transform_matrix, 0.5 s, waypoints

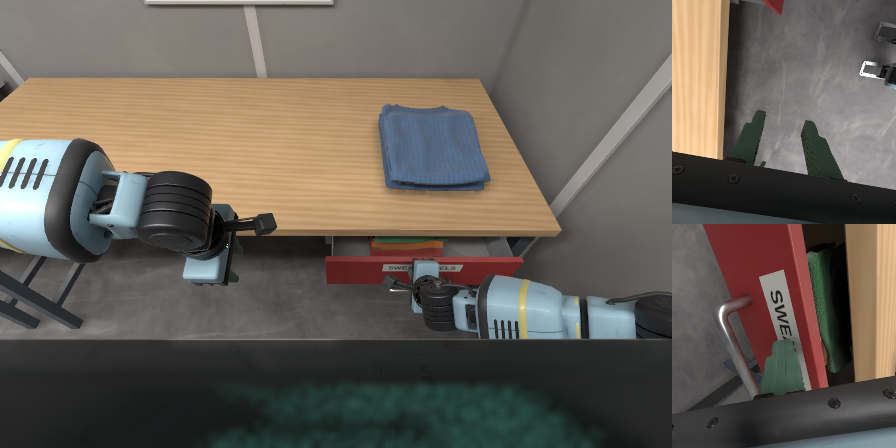R 478 -192 739, 73 0 -68, 68 -2 73, 0. L 370 178 960, 26 -1 -97, -97 2 -26, 41. Base. Head 0 52. Camera 85 0 1434, 62 0 -79, 0 -100 0
right matrix: 0.013 0.685 0.729 0.478 1.000 -0.024 0.005 -0.192 0.021 0.729 -0.685 0.739; gripper: 0.000
left matrix: -0.025 -0.966 0.258 0.370 -1.000 0.024 -0.008 0.178 0.002 -0.258 -0.966 0.960; gripper: 0.041
base: 0.000 0.000 0.000
head: 0.000 0.908

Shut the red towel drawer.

right matrix: 0.021 0.654 0.757 0.518 1.000 -0.023 -0.008 -0.195 0.012 0.756 -0.654 0.734
left matrix: -0.025 -0.967 0.255 0.372 -1.000 0.024 -0.008 0.178 0.002 -0.255 -0.967 0.960
